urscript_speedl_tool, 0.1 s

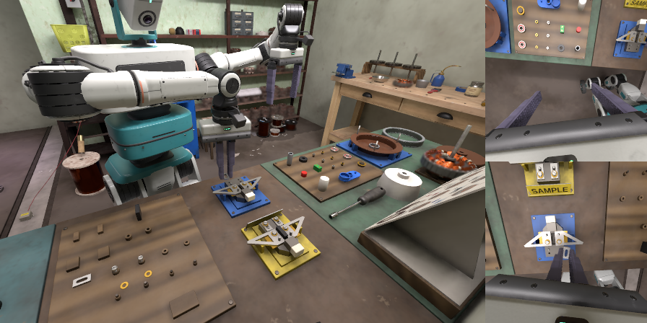R -41 374 546, 0 100 0, -95 -1 -31, 15. L 154 226 843, 0 100 0, -74 0 -68, 128. Base. Camera 444, 1 52 85, 100 -2 0

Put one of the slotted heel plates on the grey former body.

speedl(in_tool([-0.026, -0.043, 0.052, 0.01, 0.02, -0.53]), a=5) # right
rq_move(254) # right
speedl(in_tool([0.000, 0.000, 0.000, 0.00, 0.00, 0.00]), a=5) # left
rq_move(0) # left
set_base([0.000, 0.000, 0.00])
